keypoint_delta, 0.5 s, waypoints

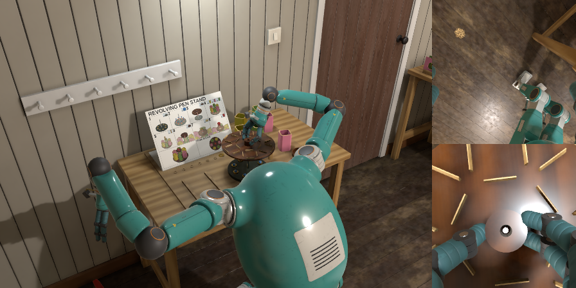R 119 1030 1596, -41 89 -19, -45 -2 89, 31, tips 0 -23 145, 12 24 146, -12 25 146. L -393 989 1031, 0 100 0, 31 0 95, 126, tips 0 75 145, 12 -74 147, -12 -74 147. Base. Camera 1998, -2 55 84, 100 3 0

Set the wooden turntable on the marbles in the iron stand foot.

R500526500493499513507499487t500532484i500474490m500472489 L500500500 B500500500
